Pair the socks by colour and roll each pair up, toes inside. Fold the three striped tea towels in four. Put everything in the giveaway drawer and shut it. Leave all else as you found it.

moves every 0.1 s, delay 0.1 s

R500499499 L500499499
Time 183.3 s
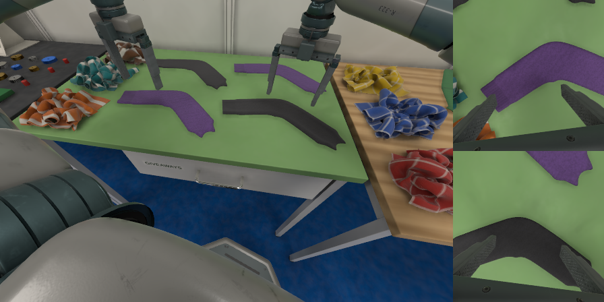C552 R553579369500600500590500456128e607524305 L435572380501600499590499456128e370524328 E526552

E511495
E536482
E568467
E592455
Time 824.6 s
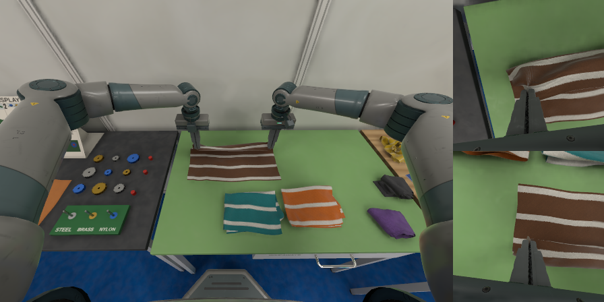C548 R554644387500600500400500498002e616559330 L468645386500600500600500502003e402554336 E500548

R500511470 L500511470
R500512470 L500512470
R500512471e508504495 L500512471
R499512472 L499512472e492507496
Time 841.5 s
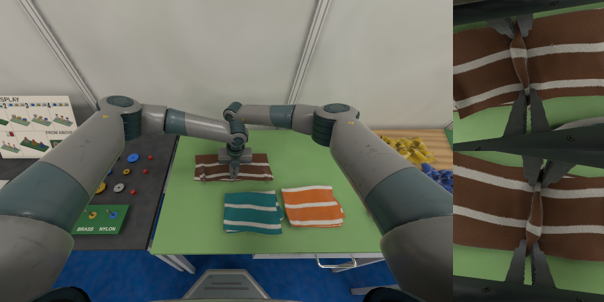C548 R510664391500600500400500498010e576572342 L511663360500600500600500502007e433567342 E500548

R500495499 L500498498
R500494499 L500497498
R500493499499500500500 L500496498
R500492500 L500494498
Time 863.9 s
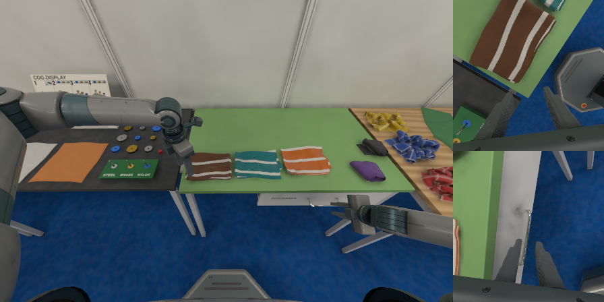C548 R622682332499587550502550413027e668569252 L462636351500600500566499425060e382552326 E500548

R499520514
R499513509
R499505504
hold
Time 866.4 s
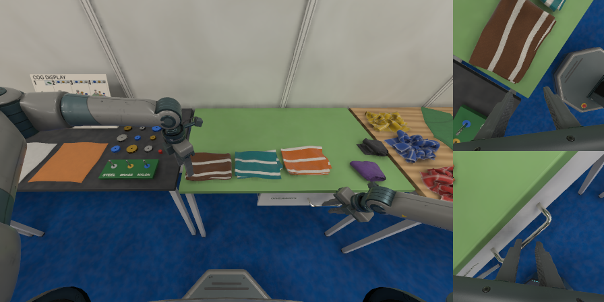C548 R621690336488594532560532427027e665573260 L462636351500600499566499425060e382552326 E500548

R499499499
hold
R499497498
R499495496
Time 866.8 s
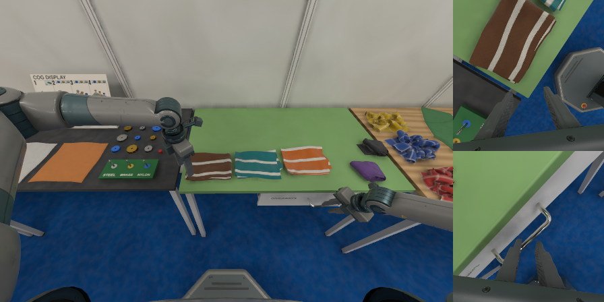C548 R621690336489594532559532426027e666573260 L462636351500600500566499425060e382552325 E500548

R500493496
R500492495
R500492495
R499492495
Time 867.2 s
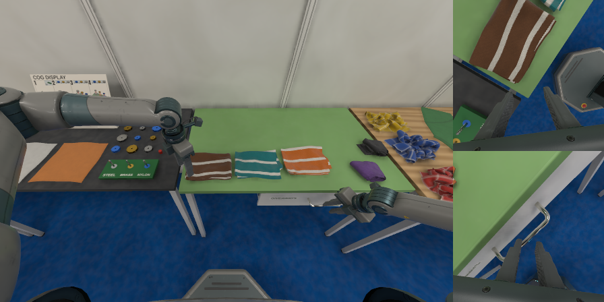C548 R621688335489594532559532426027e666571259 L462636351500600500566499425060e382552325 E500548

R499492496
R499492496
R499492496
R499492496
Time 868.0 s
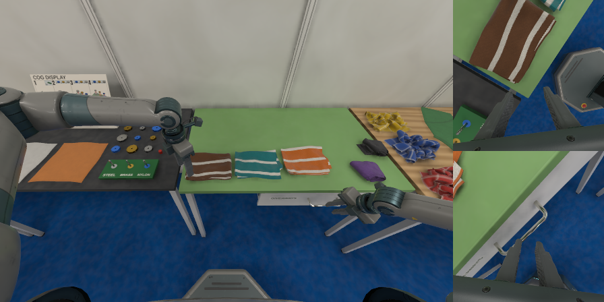C548 R621684333489594532559532426027e667569256 L462636351500600499566499425060e382552325 E500548

R499492496
R499492496
R499492495
R499492495
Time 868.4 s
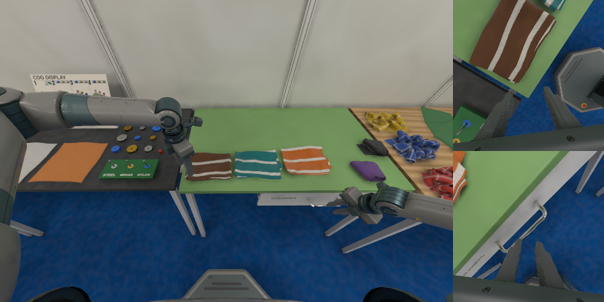C548 R621682332489594532559532426027e668567255 L462636351500600499566499425060e382552325 E500548

R500492495
R499492495
R499492495
R499492495
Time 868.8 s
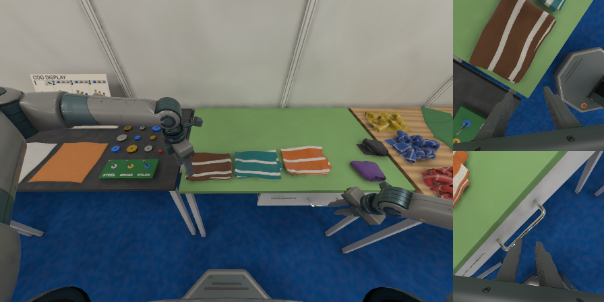C548 R621679330489594532559532426027e668565253 L462636351500600499566499425060e382552326 E500548

R499492496
R499492496
R499492496
R499492495
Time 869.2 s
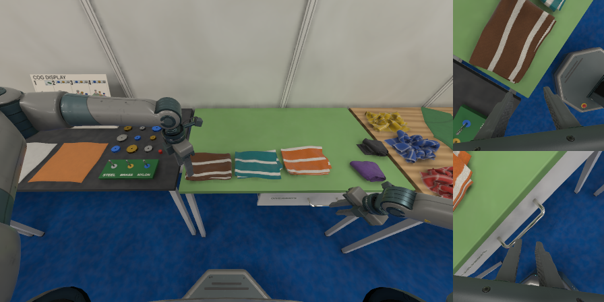C548 R621677329489594532559532426027e669563252 L462636351500600499566499425060e382552326 E500548

R499493496
hold
hold
hold
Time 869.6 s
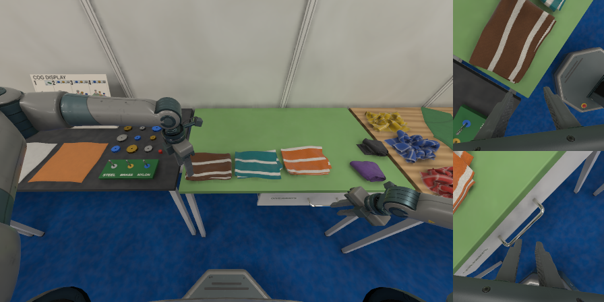C548 R621676328489594532559532426027e669562251 L462636351500600500566499425060e382552326 E500548

hold
R500499500499507501500
R500499500498514501500
R500499501496520502500
R499499502496522502500
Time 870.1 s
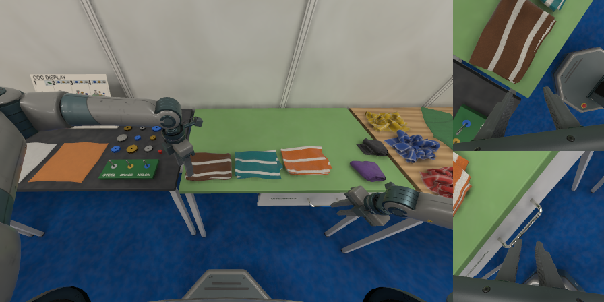C548 R621676329491595531550531419027e669563252 L462636351500600500566499425060e382552326 E500548

R499500503496522502500
R499501504496522503500
R500501504496522503500
R500501505496522503500
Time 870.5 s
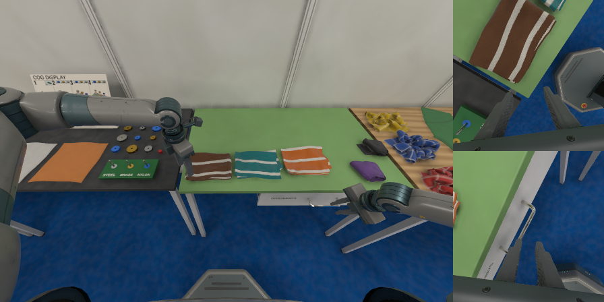C548 R621676330495596528528528408027e668566254 L462636351500600499566499425060e382552326 E500548

R500501505496523502500
R500502505496521502500
R500504506497516501500
R499507507
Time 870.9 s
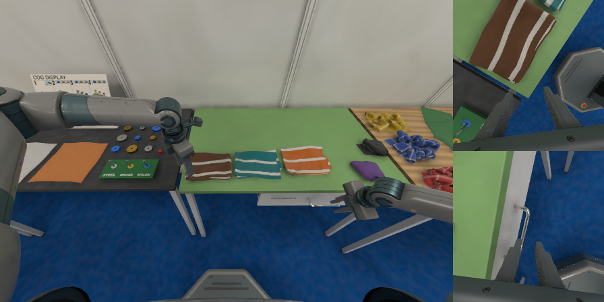C548 R621677332499597524505524403027e667569258 L462636351500600500566499425060e382552325 E500548

R499511508
R499514509
R499518510
R499519510e494512515
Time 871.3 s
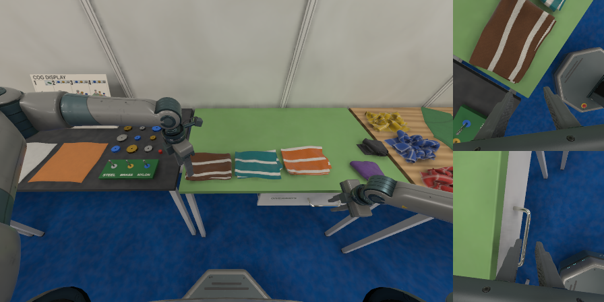C548 R621681335500597524502524403027e666571260 L462636351500600500566499425060e382552326 E500548

R499515507
hold
hold
hold
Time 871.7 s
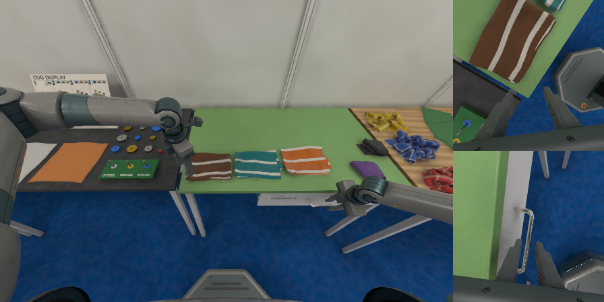C548 R621686337500597524502524403027e664574263 L462637351500600500566499425060e382552325 E500548

hold
R499500500
R499502500
R499504501
R499506501
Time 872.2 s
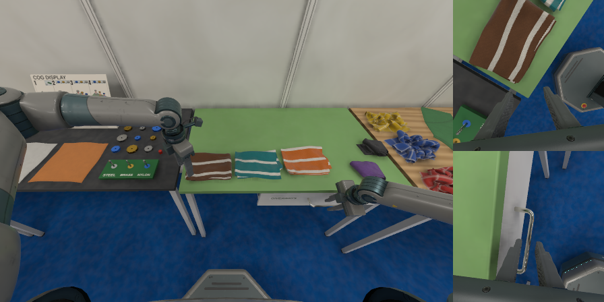C548 R621687337500597524502524403027e664575264 L462637351500600499566499425060e382552325 E500548

R499506501
R499506501
R500506501501500500500
R499506501
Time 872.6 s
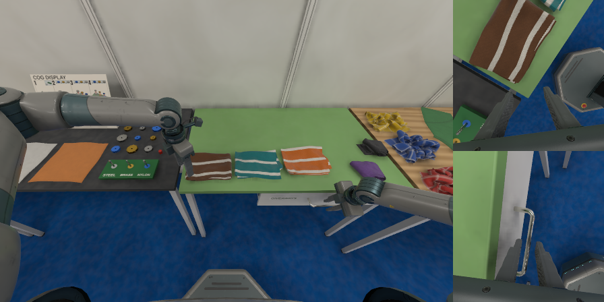C548 R621689338500597524502524403027e664576265 L462637351500600499566499425060e382552325 E500548

R499506501
R499506502
R499507502
R499507502
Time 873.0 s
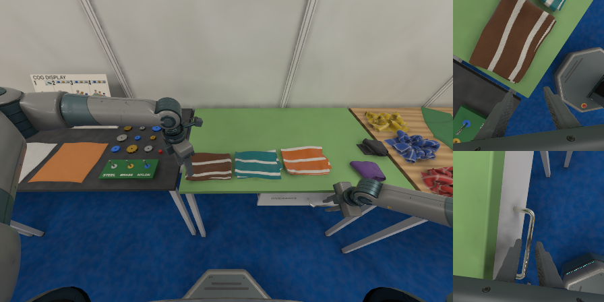C548 R621691339500597524502524403027e663578266 L462637351500600500566499425060e382552325 E500548

R499507501
R499506501
R500506501
R500506501500500501500
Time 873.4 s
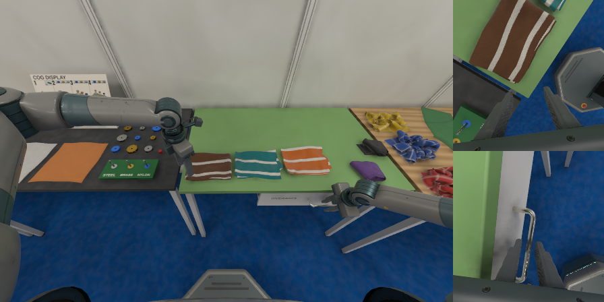C548 R621694339500597524502524403027e662579266 L462637351500600500566499425060e382552325 E500548

R499505501
hold
hold
hold
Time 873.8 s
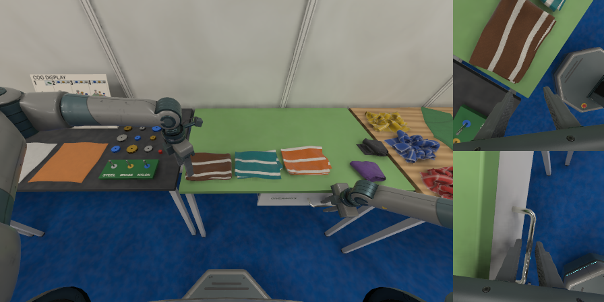C548 R621695340499597524502524403027e662580267 L462637351500600500566499425060e382552325 E500548

hold
hold
R500499499500500499473
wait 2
R500499499500500499500
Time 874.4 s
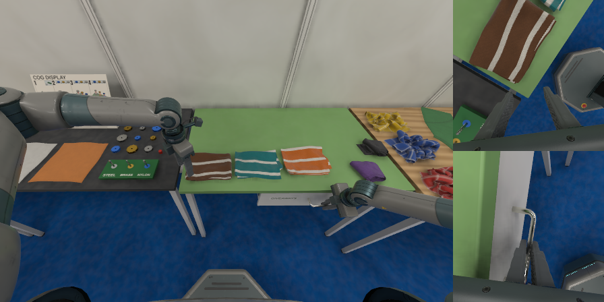C548 R621695340499597524502524403010e662580267 L462637351500600499566499425060e382552325 E500548

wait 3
R500499498
R500499496
R500498493
R500498491
R500498488
R500498486
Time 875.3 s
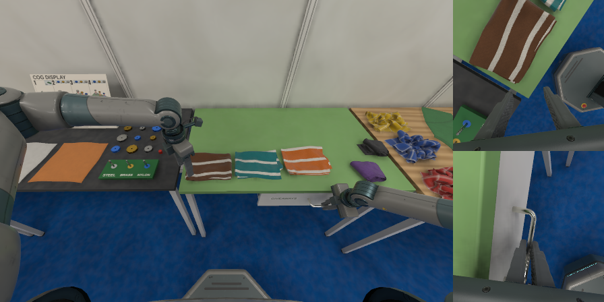C548 R621695339500597525502525403010e662580266 L462637351500600499566499425060e382552325 E500548

R499498484
R499498484
R500499484
R500499484
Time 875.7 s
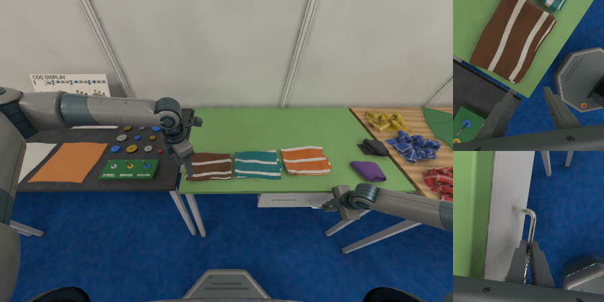C548 R621695337500597525502525403010e662580265 L462637351500600499566499425060e382552325 E500548

R500499484
R500499483
R500499485
R500499487
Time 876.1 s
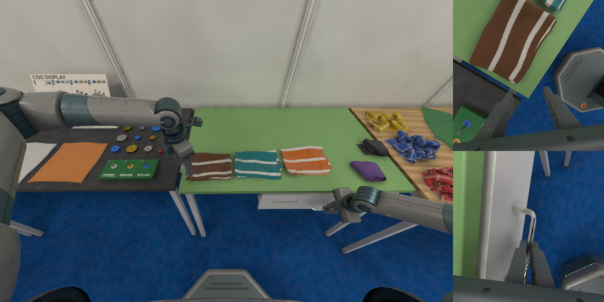C548 R621695334500597526502526403010e663579263 L462637351500600499566499425060e382552325 E500548

hold
hold
hold
R500499484496501500500
R500499476494501500500
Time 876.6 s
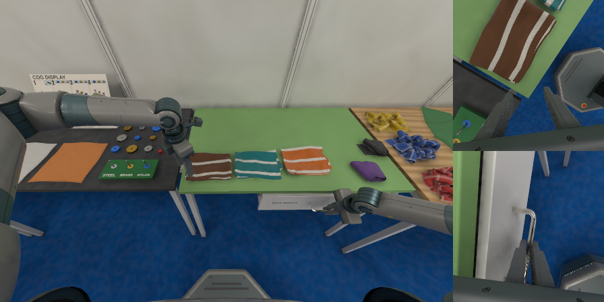C548 R621695333500597525502525403010e663579263 L462637351500600499566499425060e382552325 E500548

R500500468492501500500
R500500463491501500500
R500500462491501500500
R501500461490501500500
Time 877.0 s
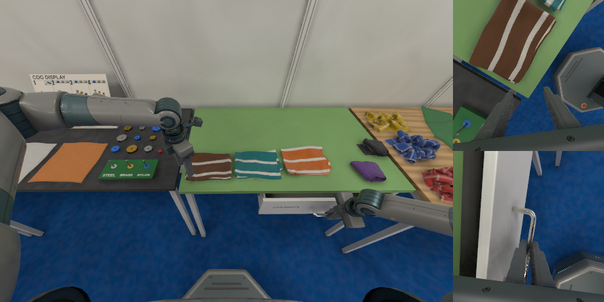C548 R621695327500598520502520402010e664577261 L462637351500600499566499425060e382552325 E500548

R501500462490501500500
R501500462490501500500
R501500462490501500500
R501500462491501500500
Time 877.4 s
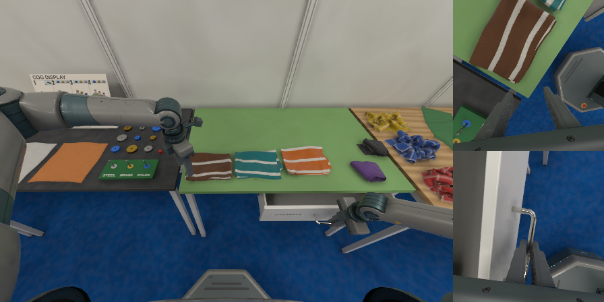C548 R621695317500599510502510401010e665575259 L462637351500600499566499425060e382552325 E500548

R501500462492501500500
R501501464
R501501464495501500500
R501501464
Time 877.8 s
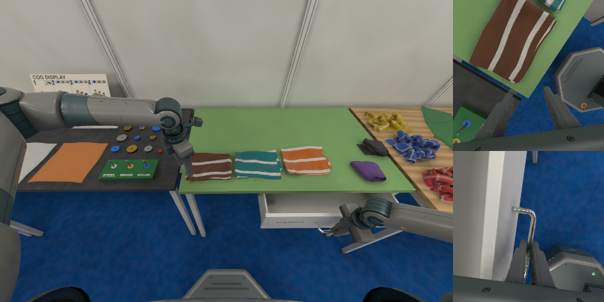C548 R621695309500600506502506400010e666574257 L462637351500600499566499425060e382552325 E500548

R501501464496501500500
R501501464496501500500
R501501464496501500500
R501501464496501500500
